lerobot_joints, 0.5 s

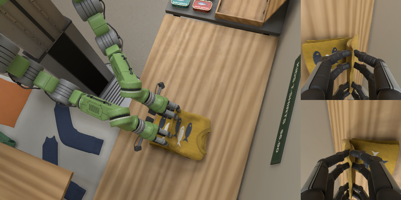R joints -8 0 45 65 29 -86 -161, 677 -104 972, 61 14 -78, -76 -19 -63, 0, tips 18 -10 144, 18 6 142, -18 8 143, -18 -9 144. L joints -29 17 19 79 124 101 7, 648 9 973, 61 15 -78, 76 19 63, 3, tips 18 12 145, 18 -7 142, -18 -8 143, -18 12 145. Torso joints 766. Base. Camera 865 -171 2052, -30 15 -94, 81 56 -17
{"right_j1.pos": -7.5, "right_j2.pos": 0.4, "right_j3.pos": 45.4, "right_j4.pos": 65.3, "right_j5.pos": 28.7, "right_j6.pos": -86.0, "right_j7.pos": -161.0, "right_grip.pos": 0, "right_thumb_x.pos": 18.4, "right_thumb_y.pos": -10.0, "right_thumb_z.pos": 144.2, "right_index_x.pos": 18.4, "right_index_y.pos": 5.6, "right_index_z.pos": 142.4, "right_middle_x.pos": -18.4, "right_middle_y.pos": 7.6, "right_middle_z.pos": 143.2, "right_ring_x.pos": -18.4, "right_ring_y.pos": -9.4, "right_ring_z.pos": 143.9, "left_j1.pos": -28.7, "left_j2.pos": 17.1, "left_j3.pos": 18.7, "left_j4.pos": 78.8, "left_j5.pos": 123.5, "left_j6.pos": 101.3, "left_j7.pos": 6.7, "left_grip.pos": 2, "left_thumb_x.pos": 18.4, "left_thumb_y.pos": 12.0, "left_thumb_z.pos": 144.7, "left_index_x.pos": 18.4, "left_index_y.pos": -7.0, "left_index_z.pos": 142.1, "left_middle_x.pos": -18.4, "left_middle_y.pos": -7.6, "left_middle_z.pos": 142.8, "left_ring_x.pos": -18.4, "left_ring_y.pos": 12.4, "left_ring_z.pos": 144.9, "t1.pos": 766.1, "forward.pos": 0.0, "left.pos": 0.0, "turn_left.pos": 0.0}

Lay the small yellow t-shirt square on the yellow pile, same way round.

{"right_j1.pos": -7.0, "right_j2.pos": -7.0, "right_j3.pos": 44.4, "right_j4.pos": 71.0, "right_j5.pos": 27.3, "right_j6.pos": -80.4, "right_j7.pos": -164.0, "right_grip.pos": 0, "right_thumb_x.pos": 18.4, "right_thumb_y.pos": 15.2, "right_thumb_z.pos": 129.1, "right_index_x.pos": 18.4, "right_index_y.pos": -25.9, "right_index_z.pos": 121.3, "right_middle_x.pos": -18.4, "right_middle_y.pos": -25.8, "right_middle_z.pos": 120.4, "right_ring_x.pos": -18.4, "right_ring_y.pos": 25.4, "right_ring_z.pos": 120.7, "left_j1.pos": -31.5, "left_j2.pos": 12.2, "left_j3.pos": 17.3, "left_j4.pos": 82.0, "left_j5.pos": 122.6, "left_j6.pos": 97.6, "left_j7.pos": 12.2, "left_grip.pos": 0, "left_thumb_x.pos": 18.0, "left_thumb_y.pos": -13.7, "left_thumb_z.pos": 129.9, "left_index_x.pos": 18.4, "left_index_y.pos": 24.8, "left_index_z.pos": 121.4, "left_middle_x.pos": -18.4, "left_middle_y.pos": 24.0, "left_middle_z.pos": 121.9, "left_ring_x.pos": -18.4, "left_ring_y.pos": -25.7, "left_ring_z.pos": 119.9, "t1.pos": 766.2, "forward.pos": 0.0, "left.pos": -0.1, "turn_left.pos": 0.0}
